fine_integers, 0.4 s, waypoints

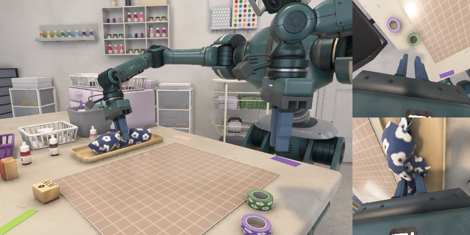R 491 -326 38, -1 35 -94, 2 -94 -35, 19. L 457 182 132, 1 -1 -100, -71 -70 0, 18. Base. Camera 889 360 271, -67 -71 -21, -73 68 -1
49129,-32646,3829,-27825,-231,37,1917,45685,18223,13207,28944,-12107,170,1837,0,0,0

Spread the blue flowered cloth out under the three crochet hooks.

49014,-33128,2621,-27925,-284,136,974,45770,18151,13143,28948,-12108,134,1837,16,9,4
